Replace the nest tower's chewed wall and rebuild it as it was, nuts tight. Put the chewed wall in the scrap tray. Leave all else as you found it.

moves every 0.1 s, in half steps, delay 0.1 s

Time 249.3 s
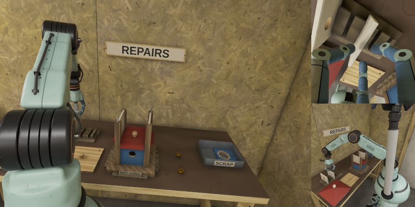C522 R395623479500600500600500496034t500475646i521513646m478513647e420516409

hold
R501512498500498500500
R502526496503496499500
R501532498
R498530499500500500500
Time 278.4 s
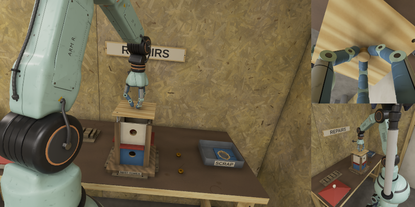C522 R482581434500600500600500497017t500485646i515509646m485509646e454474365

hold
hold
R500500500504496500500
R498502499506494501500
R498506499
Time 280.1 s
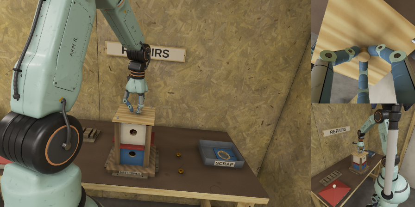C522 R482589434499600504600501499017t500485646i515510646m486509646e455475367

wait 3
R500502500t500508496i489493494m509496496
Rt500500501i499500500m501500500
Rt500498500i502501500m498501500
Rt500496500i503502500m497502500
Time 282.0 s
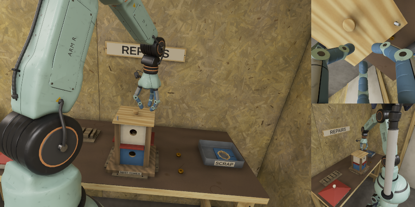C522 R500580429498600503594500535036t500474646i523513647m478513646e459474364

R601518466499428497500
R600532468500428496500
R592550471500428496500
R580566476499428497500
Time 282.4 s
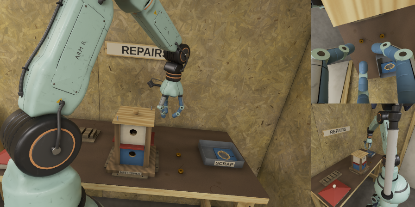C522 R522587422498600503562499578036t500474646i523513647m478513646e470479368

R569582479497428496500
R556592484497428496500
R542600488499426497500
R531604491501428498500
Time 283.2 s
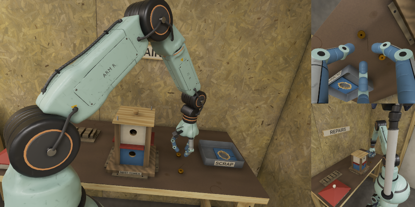C522 R539630416498600500459500591036t500474646i523513647m478513646e494502383

R503578499501460498500
R500556500501480498500
R500534500501492498500
R500514500
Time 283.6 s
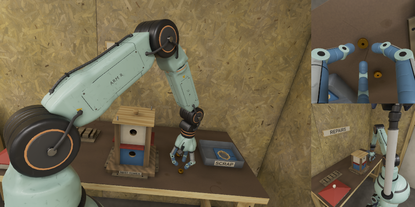C522 R540644416499600500442500581036t500474646i523513647m478513646e499510387

hold
hold
hold
R499512497
R499526497
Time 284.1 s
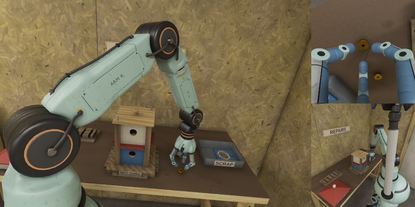C522 R539645416499600500442500582036t500474646i523513647m478513646e499511387

R499532497501500498500
R500530500
R500526500
R500520500
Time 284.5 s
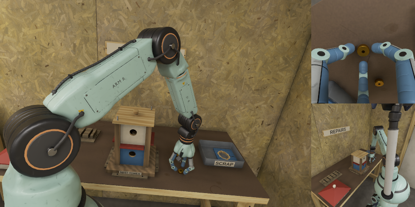C522 R539651416500600500442500582036t500474646i523513647m478513646e501515389

R500510500
hold
R498500499
hold
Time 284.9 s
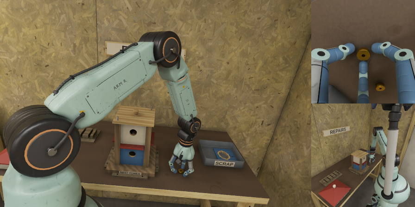C522 R539653416500600500442500582036t500474646i523513647m478513646e502516389

Rt500504500i495497500m503498500
hold
Rt500504500i495497500m503498500
Rt500504500i495497499m503498500
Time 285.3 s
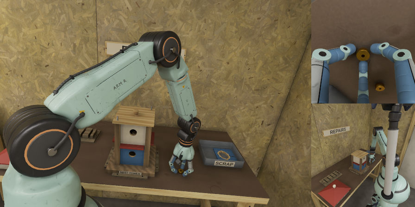C522 R539653416500600500442500582029t500478646i519511647m480512646e501516389

Rt500504500i495497499m503498500
Rt500504500i495497500m503498500
Rt500501500i499499500m501499500
Rt500505497i493496496m507496496
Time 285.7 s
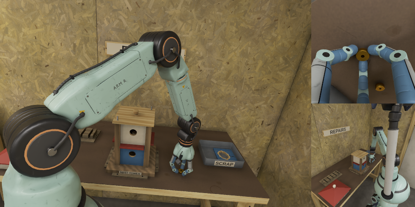C522 R539653416500600500442500582023t500481647i516509647m482511647e501516389

Rt500510495i487493492m513492493
Rt500513494i484491490m516491491
R500496500i486491492
R500478500t500508497i491495496m511494495
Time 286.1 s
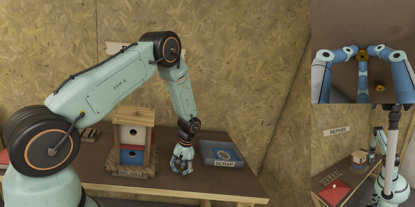C522 R539653416500600500442500582020t500482646i514508645m483510646e501516389

R500454500500496500500
R497424501500482500500
R494398499500466500500i490494495m510494495
R489386499497452501500t500509496i489494494m511493495
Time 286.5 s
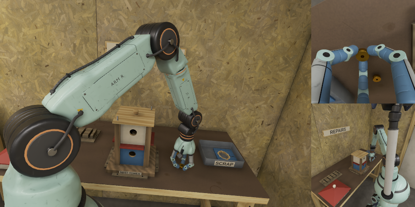C522 R539640416500600501435500576021t500481646i514508646m483510646e496505384

R482380500497442501500t500510495i488493493m513492493
R472382501500438500500t500511495i486492493m514491493
R463386501500440500500t500512494i486492492m515491492
R453390503497440501500
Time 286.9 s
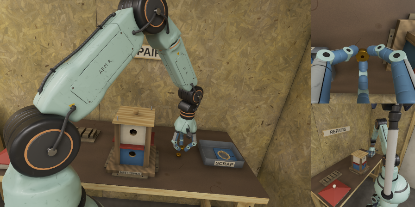C522 R534614416501600501409500541020t500482646i514508646m483510646e483489376

R443394502497438501500
R431406503499440502500
R418414503499440502500
R406424503499440502500
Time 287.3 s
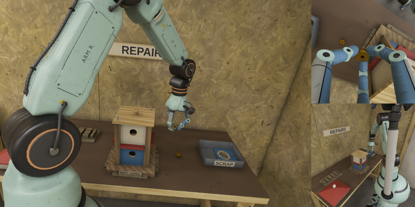C522 R521592416501600500400501496020t500482646i514508646m483510646e467477366

R397434503499438502500
R390448504499438502500
R385460506499440502500
R383474505499440502500
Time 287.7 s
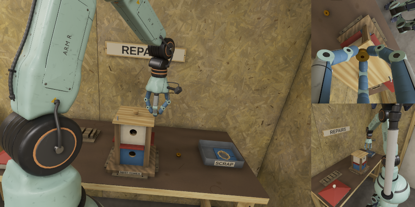C522 R498578417501600500413501451020t500482646i514508646m483510646e453470355

R382484507499440502500
R385496506499446502500
R394510504499454502500
R428524504501472503500
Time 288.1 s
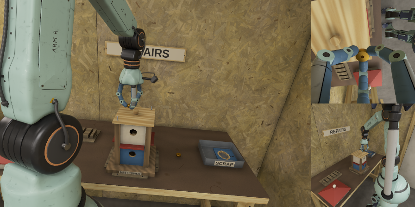C522 R472575418501600500441501419020t500482646i514508646m483510646e446468347

R462530503501488503500
R486522502
R495508502
hold
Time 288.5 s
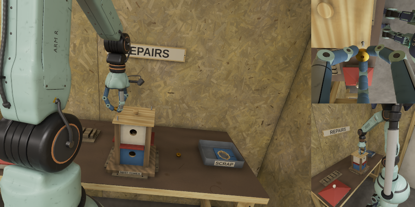C522 R465580418501600500449500414020t500482646i514508646m483510646e446468349

hold
R503510499
R504522500
R503526499
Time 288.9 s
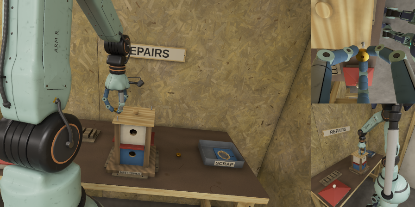C522 R465583418500600500449500414020t500482646i514508646m483510646e446468350

R501524498
R500518500502500501500
R500516500
R500510500
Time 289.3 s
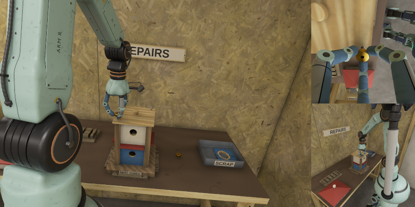C522 R465587417500600500449500414020t500482646i514508646m483510646e447469353

Rt500511495m515490491
hold
hold
R500504500
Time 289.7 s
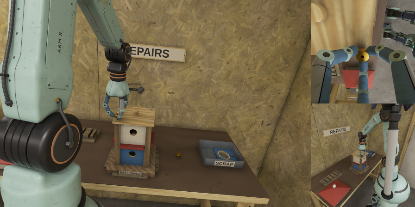C522 R465587418500600501449500414020t500482646i514508646m483510646e447469353

R499508502
R499510502t499509496i489495494m512491493
R500508500500504500500t499507497i491496496m510493495
R500506500500524500500
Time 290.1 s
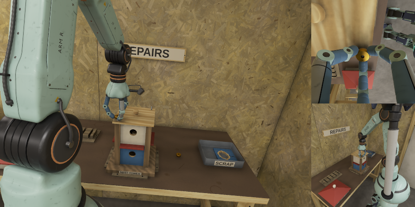C522 R465589418500600501448500414020t500482646i515509646m483510645e447469354

R499502502500546500500t499508497i489495495
R499500502500568500500t499509496i487494494m512491494
R499500502500586500500t499511495i485493492m513490493
R499500502500596500500m514489492
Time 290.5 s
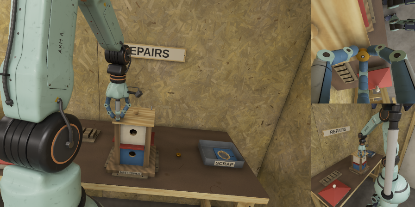C522 R465589417500600501414500448020t500482646i515508646m484510646e447469354

R501500503500602500500
R501500503500606500500
R501500503502606501500
R501500503502604501500
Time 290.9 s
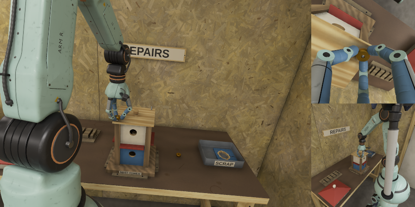C522 R465589417500600500403500524020t500482646i515509646m484510645e447469354

R502500501500604500500
R504500502500604500500
R504500502500604500500
R504500502502604501500
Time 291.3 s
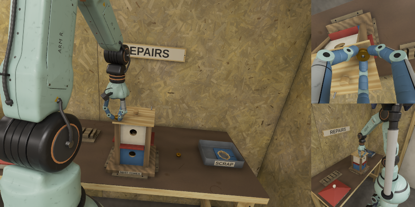C522 R465589418501600500448500585020t500482646i515509646m484510645e447469354

R504500502502606501500
R504500502500604500500
R504500502500606500500i484492491m513490493
R503500499500604500500
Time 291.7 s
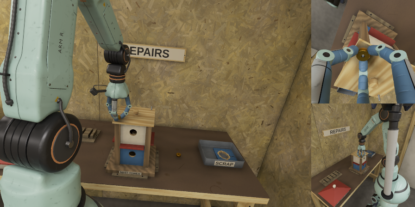C522 R465589418501600500525500597020t500482646i515508646m484509645e447469355

R503500499502606501500
R503500499502606501500
R503500499500606500500
R503502499499606502500
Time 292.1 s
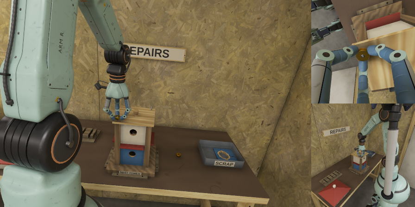C522 R465589418500600500586500550020t500481646i515508646m484509646e447469355

R503500499500606500500
R502500496500604500500
R501502498500604500500
R501500498500604500500
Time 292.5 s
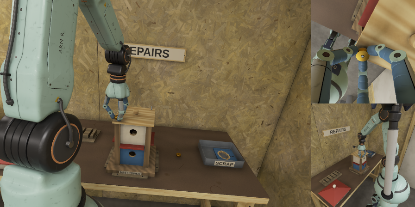C522 R465589418500600500593500464020t500481646i515508645m484509646e448470355

R501500498500604500500
R501502498500604500500
R501500498500602500500
R500500500500604500500
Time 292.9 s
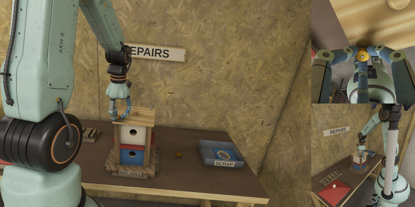C522 R465589418500600500549500413020t500481646i515508645m484509646e448470355

R498502499500598500500t500512494i485493492m514491492
R500500500500562500500
R500500500
Rt500510496i488494495m512492494
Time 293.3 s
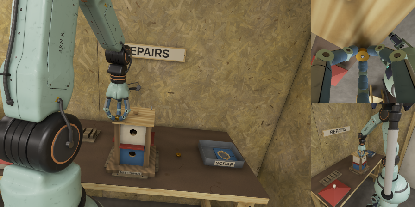C522 R465590418499600500504500400020t500482646i514508645m484510646e448470355

Rt500508497i490496496m509493495
R500500500500502500500t500506498i493497497m507495497
R500502500500512500500t500502499i497499499m503498499
R500502500500512500500t500499500i501500500m499500500
R500502500500472500500t500497500i502501500m498501500
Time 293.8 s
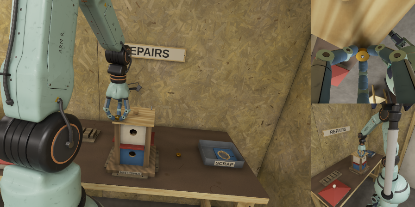C522 R465589418499600500499500400022t500481646i515508646m483510646e448469355

R500502500500424500500i502502500m497501500
R500500500500402500500i502501499
R500500500500396500500t500499500i503502500m499501500
R500500500500396500500t500498500i503502500m499501500
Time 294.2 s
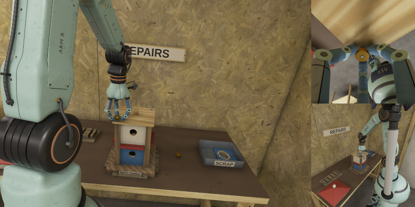C522 R465590418499600500552500415027t500478646i518510646m480511646e448470355

R500500500500396500500
R500500500500398500500
R500500500500396500500i501501500
R500500500500396500500m499500500
